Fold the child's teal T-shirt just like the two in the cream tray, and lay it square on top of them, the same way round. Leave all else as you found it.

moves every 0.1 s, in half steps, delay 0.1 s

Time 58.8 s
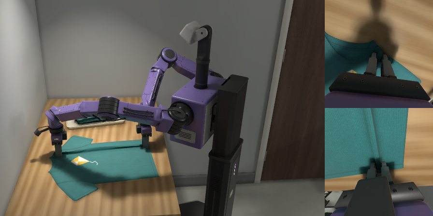C527 R485766666500600500478500598018e511668734 L379766644499600500478500598017e449681607

hold
R500504500500500500497 L500504500500500500497
hold
R500506500500500500497 L500504500500500498497
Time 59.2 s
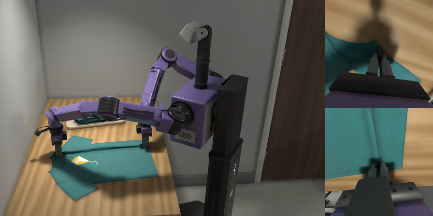C527 R485766666500600500478500598013e511668734 L379766643499600500478500598012e449681607

hold
R500504500500500500497 L500504500500500500497
hold
hold
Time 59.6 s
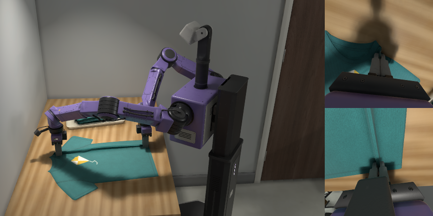C527 R485766666500600500478500598008e511668734 L380766644500600500478500598005e449681608

R500506500500500498497
hold
hold
hold
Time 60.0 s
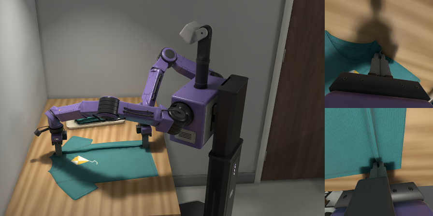C527 R485766666500600500478500598005e511668734 L380766644499600500478500598005e449681607

R500500500500500500497 L498502500500500498492
R500496500500502500500 L498496500500502498500
R500486500e503496506 L498486500
R500476500e505492509 L500474500e505492489
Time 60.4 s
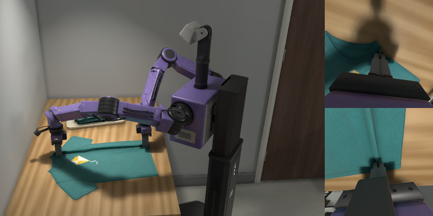C527 R485765666500600500479500598003e511668734 L379766644500600500478500598004e449681608

R502460502e510484513 L502460500
R504448501e514476512 L506448499
R508436501e518470514 L506436501
R508428501e522466515 L508428501
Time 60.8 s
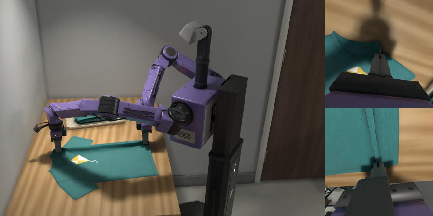C527 R486759666500600500479500598003e513666735 L380759643500600500479500598004e450679606

R510424503e524466517 L510424503
R513424504e526466515 L512424502
R513428504e526468515 L512426502
R512434502e524470511 L512432502
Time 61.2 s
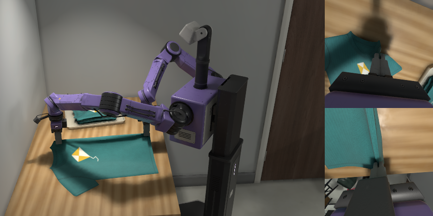C527 R487747667500600500479500598003e516660738 L381747644500600500479500598004e452674604

R510446503e519476510 L510444503500500500500
R508458501e515482506 L508458503
R506474501e509490505 L504476501
L502488502
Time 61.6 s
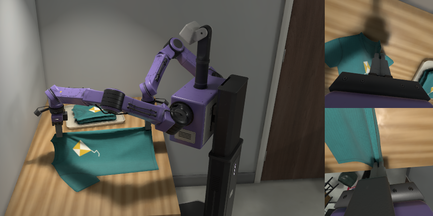C527 R489739667500600500479500598003e520656740 L383739644500600500479500598004e454669603

hold
hold
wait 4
R500496500 L500494500
R500484500e500484500 L500482500e500482500
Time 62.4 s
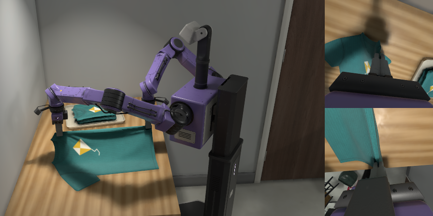C527 R489738667500600500479500598003e520655740 L383738644500600500479500598004e454669603

R500466500e500464500 L500464500e500464500
R500446502e500446500 L500446500e500448500
R502432502e504438499 L502432500e502438500
R502432502e504438501 L502432500e502440500
